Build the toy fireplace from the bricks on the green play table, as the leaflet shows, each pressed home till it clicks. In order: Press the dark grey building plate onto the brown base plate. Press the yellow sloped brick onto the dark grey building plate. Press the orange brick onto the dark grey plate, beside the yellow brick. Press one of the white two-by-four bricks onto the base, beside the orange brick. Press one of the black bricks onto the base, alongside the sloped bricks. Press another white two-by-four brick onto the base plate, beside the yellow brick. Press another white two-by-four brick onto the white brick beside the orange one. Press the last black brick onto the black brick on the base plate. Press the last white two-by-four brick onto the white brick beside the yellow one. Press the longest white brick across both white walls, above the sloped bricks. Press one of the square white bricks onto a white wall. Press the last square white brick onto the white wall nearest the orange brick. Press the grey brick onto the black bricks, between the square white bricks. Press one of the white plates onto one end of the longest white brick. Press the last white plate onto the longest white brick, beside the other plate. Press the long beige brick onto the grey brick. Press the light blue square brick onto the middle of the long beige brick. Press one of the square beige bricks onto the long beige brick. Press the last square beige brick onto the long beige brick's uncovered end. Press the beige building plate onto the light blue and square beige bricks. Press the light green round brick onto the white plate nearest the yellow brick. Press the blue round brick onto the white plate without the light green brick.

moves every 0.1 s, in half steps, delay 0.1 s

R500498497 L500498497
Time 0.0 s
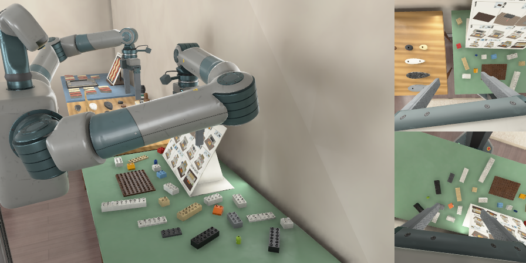C520 R492600507500600500450500586128e519546427 L425594627500600500550500414128e341541624

R500494497 L500492497
R500482497e500484503 L500480497e506482500
R497462497e500468503 L497462497e506464500
R497444497e500450503 L497442497e506448500
R497432497e500442503 L497432497e506440500
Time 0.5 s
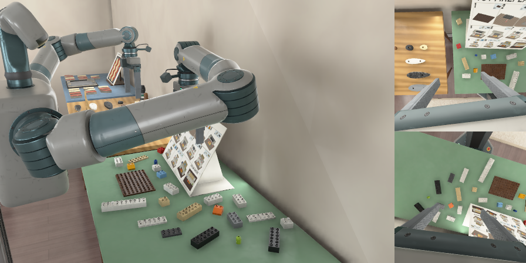C520 R492597507500600500450500586128e519542428 L425591628500600500550500414128e341537624

R499430496e500438503 L499428496e506438500
R500434497e500440503 L500434497e506438500
R500438497e500442503 L500438497e506440500
R500442497e501446501 L500442497e506442500
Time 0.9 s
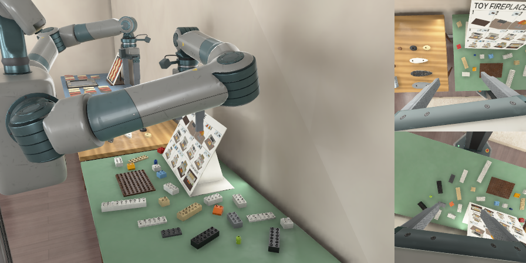C520 R492586507500600500450500586128e519532428 L425580627500600500550500414128e341527624

R499448496e501450501 L499448496e504444502
R497462497e501460501 L499460496e504452502
hold
hold
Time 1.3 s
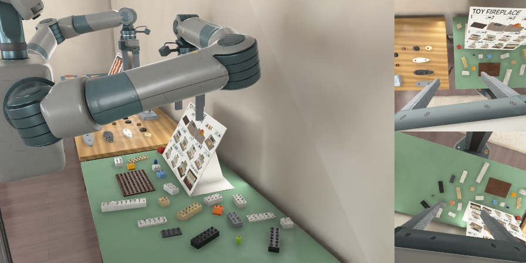C520 R492579507500600500450500586128e519525428 L425573627500600500550500414128e341519624

hold
hold
hold
hold
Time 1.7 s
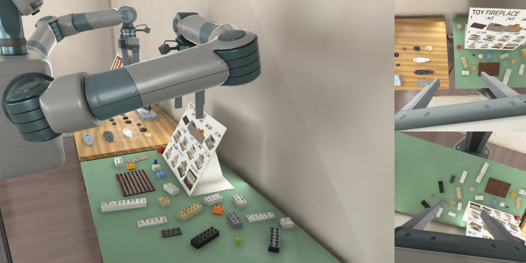C520 R492578507500600500450500586128e519524428 L425572627500600500550500414128e341519624

R495516488501502499460
R493540480501504499460
R488574465500506500460
R483598454500510500460
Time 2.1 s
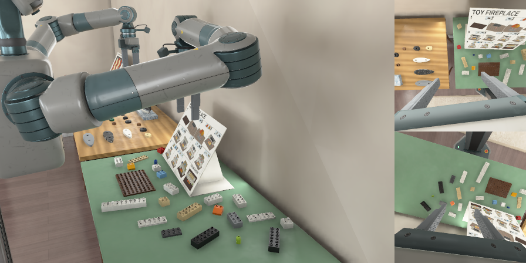C520 R491584505500600500451500587077e520527426 L425572627500600500550500414128e341519624

R479614447500510500460
R475620445501512501481e512568460
R475622445501512501500
R475622445500512500500
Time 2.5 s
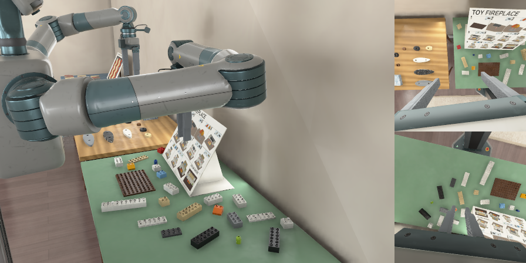C520 R488602497500600500457500590029e522538419 L425572627500600500550500414128e341519624

R476624444500510500500
R476624444500510500500
R476624444500512500500
R476622444501512501500e495582459
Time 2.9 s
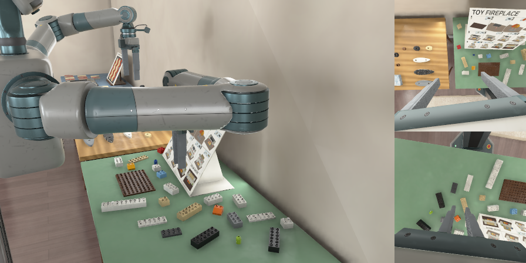C520 R484622489500600500462500593029e522551413 L425572627500600500550500414128e341519624

R475622442500512500500e494578460
R475624445500512500500e491582460
R475624445500512500500e488580460
R476620446501510501500
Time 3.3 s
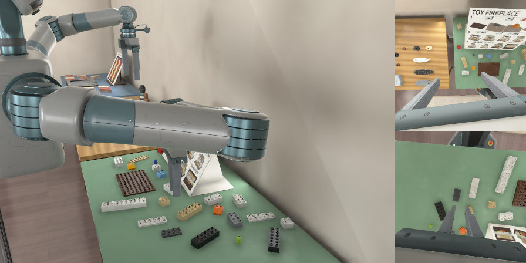C520 R481642480500600500469500595029e521564407 L425572627500600500550500414128e341519624

R482606457501508499500
R486586470
R492562483
R496542493500502500500
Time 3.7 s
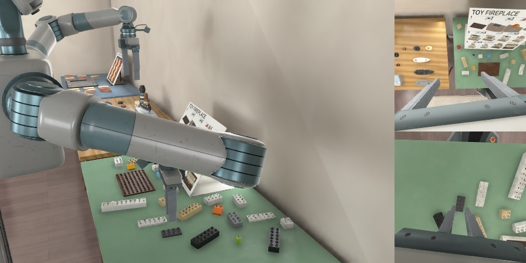C520 R478657475500600500472500596029e519574402 L425572627500600500550500414128e341519624

R497524497 L499498499
hold
hold
hold
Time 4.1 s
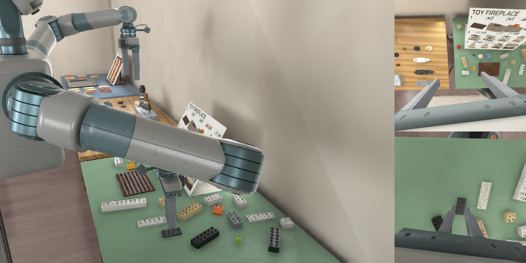C520 R478661475500600500473500596029e518576402 L425572627500600500550500414128e341519624

hold
hold
R500498497
R499498496
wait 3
R499520499
R500538500
R499550499
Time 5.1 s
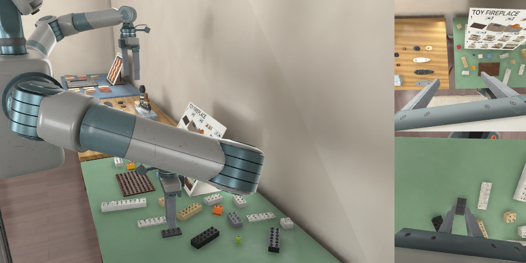C520 R478662475500600500473500596029e518577402 L425572627500600500550500414128e341519624

R500546500
R499530499
R499516499
R500506497501500499471
